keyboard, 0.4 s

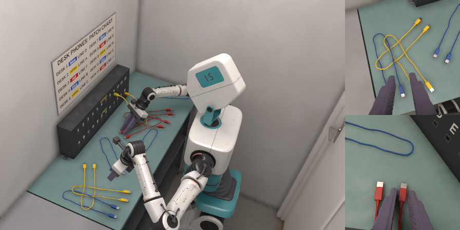R -106 1454 1477, -47 82 -33, -57 0 82, 22. L -111 1266 1002, -35 91 20, 50 1 86, 28. Camera 1472, 8 66 75, 99 -12 0

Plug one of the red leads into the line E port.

R> r5 x22
